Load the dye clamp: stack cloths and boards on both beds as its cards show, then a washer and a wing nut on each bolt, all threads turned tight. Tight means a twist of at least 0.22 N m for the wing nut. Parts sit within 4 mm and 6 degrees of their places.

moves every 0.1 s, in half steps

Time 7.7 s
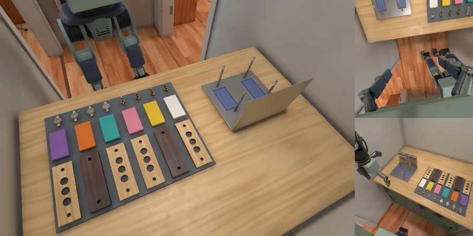C558 R511566440500600500415500448138e432467461

hold
B502502499
B507508495
B513515491
B519521487
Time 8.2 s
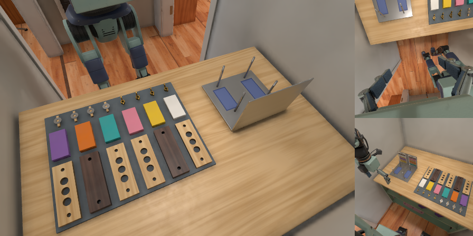C558 R516566437500600500414500449138e436467460

B524527483
B527530481
B528531480
B528531480
B526529482
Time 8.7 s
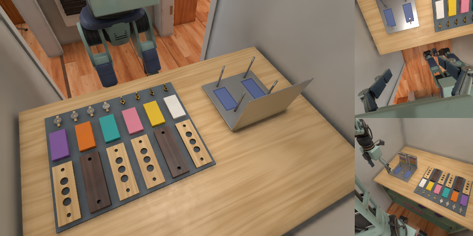C558 R535566425500600500410500456138e456467454

B522524485
B517519488
B511512492
B505505496
hold
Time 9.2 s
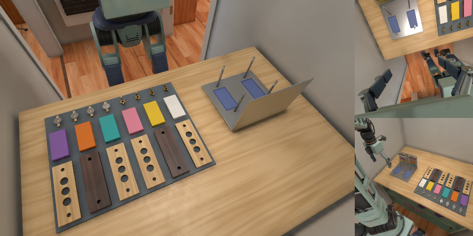C558 R544566419500600500409500459138e468467450

hold
hold
hold
hold
R489510488500500500460
R478524471500500500460
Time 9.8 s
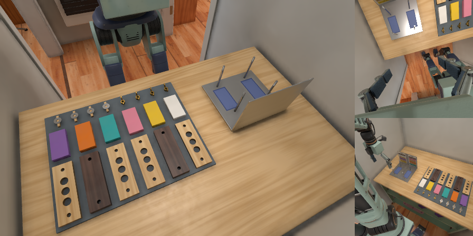C558 R543567418500600500409500459137e467467450

R465540452500500500460
R455554440500500500460
R447560433500500500460
R445560431498500499461
R445558431
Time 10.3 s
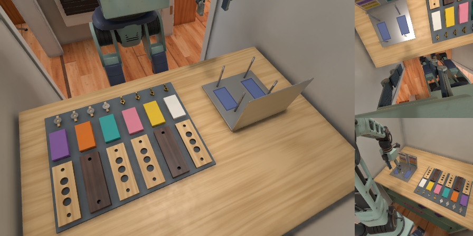C558 R530581402500600500409500459072e469467446

R446560429
R446560429
R445562431
R445562431
R444562428
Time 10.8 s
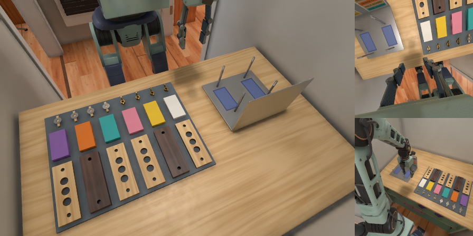C558 R515598383500600500409500459062e475471435

R443560430
R445560431497502501500
R447560431
R448560430
R445560431
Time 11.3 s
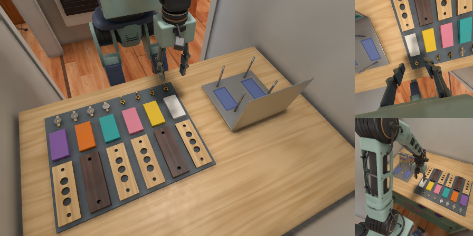C558 R500615364500600500409500459062e479479417

R445560431
R448560434
R455558440
R467548459
R481538475
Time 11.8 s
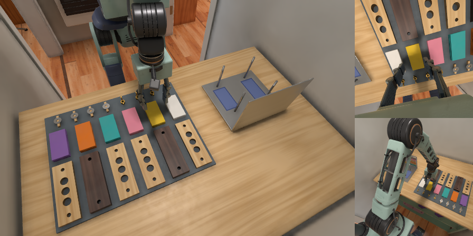C558 R487631347500600500409499459062e477491398

R493520489
hold
hold
hold
R499512502
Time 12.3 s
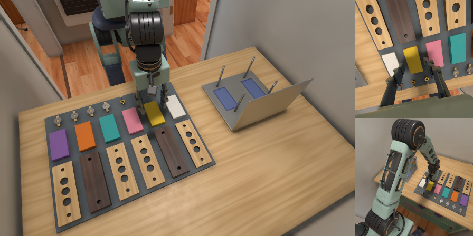C558 R486633346500600499409499459062e477492396

R501524503501502498500
R504534501
R503536499500500500500
R500532500
R499522502
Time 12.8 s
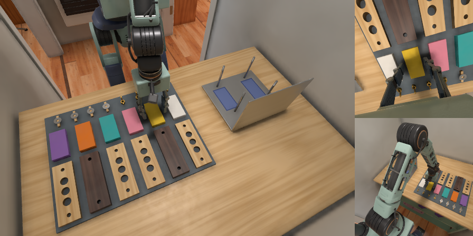C558 R486642346500600499408500460062e478498392

hold
R500502500
hold
R500500500500500500476
hold
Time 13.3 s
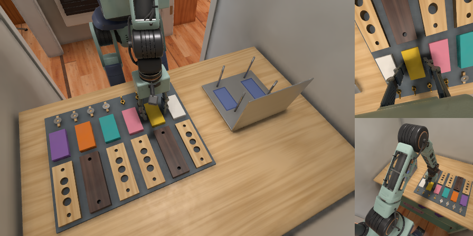C558 R486643346500600499408500460055e478498391

hold
hold
hold
hold
R500490500
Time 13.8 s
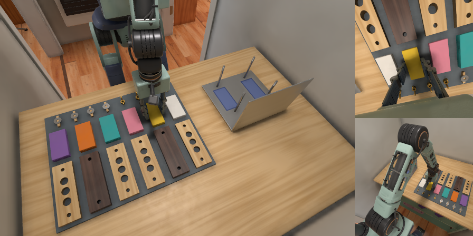C558 R486643346500600499408500460045e478498391

R500472500
R508446503500500500492
R519424506
R539418515
R566430524
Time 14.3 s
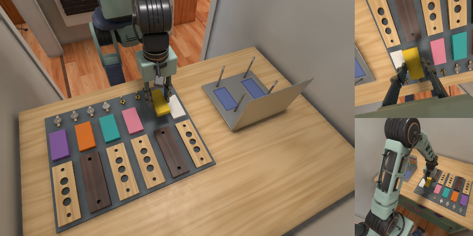C558 R492625349500600499408500460044e478489401

R585448531
R593458531
R594464534
R594466534e536494537
R596466535e537496536
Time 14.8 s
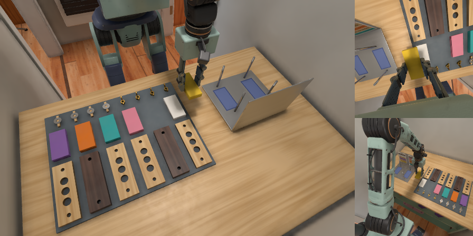C558 R515615357500600499408499460044e488484413

R596464535
R594464534
R594466534
R596472535
R598478535
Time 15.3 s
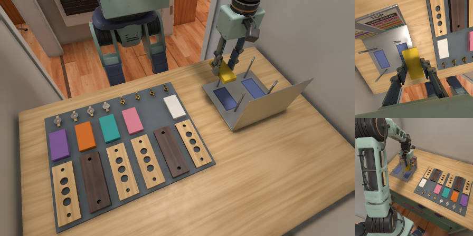C558 R545605367500600499408499460044e497485421

R598486535
R600492536501498498500
R600498536
R600502534
R598512535
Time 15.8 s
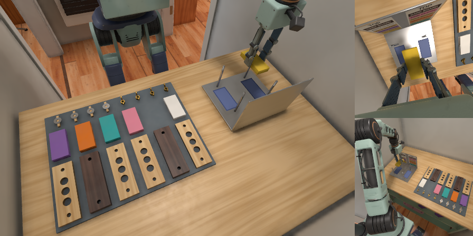C558 R572604377500600500409500459044e509493424

R588526532
R571536526
R545536515
R523526508
R508510501
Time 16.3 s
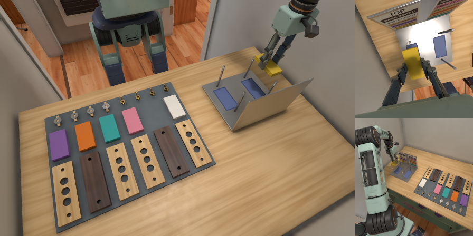C558 R586612382500600499409500459044e520504425

hold
hold
hold
hold
R498514499
R498532499
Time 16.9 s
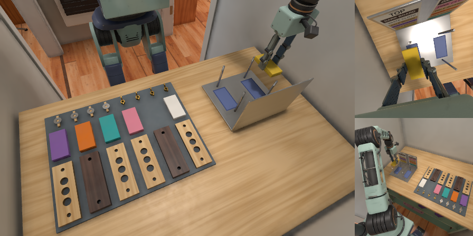C558 R586613381501600499409500459044e520504424

R498556499
R500570500
R500580500
R500580500
R502570501
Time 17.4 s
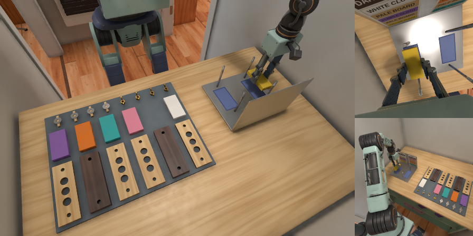C558 R586632381500600500409500459044e525514421

R500558500
R500540500
R500524500
R500510500
R500502500500500500517
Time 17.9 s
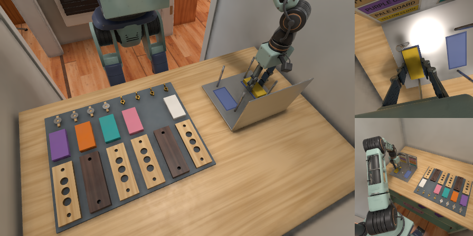C558 R586642381500600499409500459044e527520420

hold
hold
hold
hold
hold
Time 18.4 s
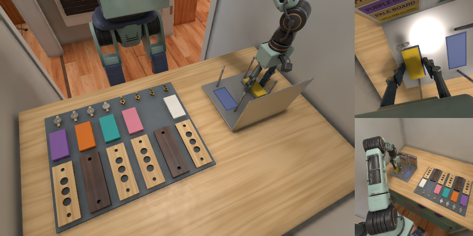C558 R586642381500600499409500459061e527520420

R499480497
R496458494
R484432484
R473418474500500500506
R458418461
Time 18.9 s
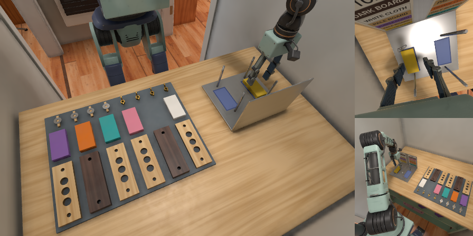C558 R583628378501600499409500459062e522510420

R445428450
R438432441
R436436438
R433448435
R428462431
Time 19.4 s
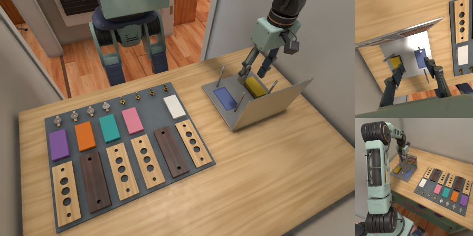C558 R564609361501600499409501459067e509498415

R425480428e470490475
R422494425499502502500
R424512426
R426528426
R429540429
